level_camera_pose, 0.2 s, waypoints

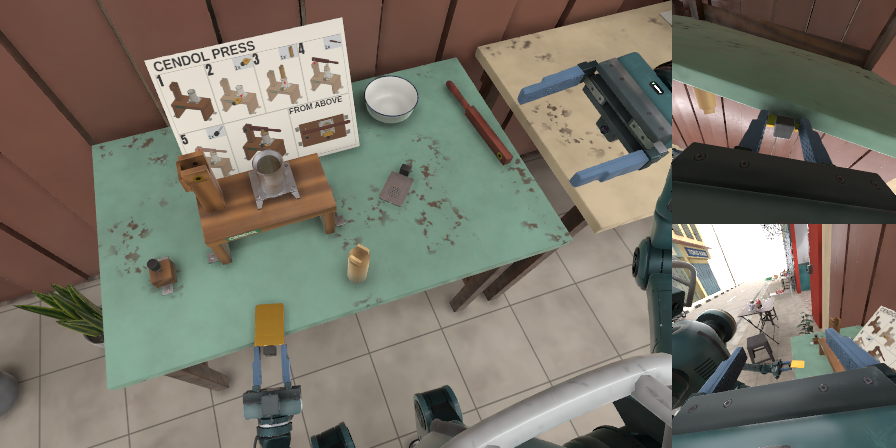R 249 369 300, -94 14 -30, -30 -4 95, 110. L -138 861 140, -9 -21 97, -100 0 -9, 43. Base. Camera 848, 0 89 45, 100 0 0
R562592325406514470470496595110 L465715285491479597400500491043 B500500500

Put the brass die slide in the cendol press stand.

L465715285492479597400498491005 B501500500
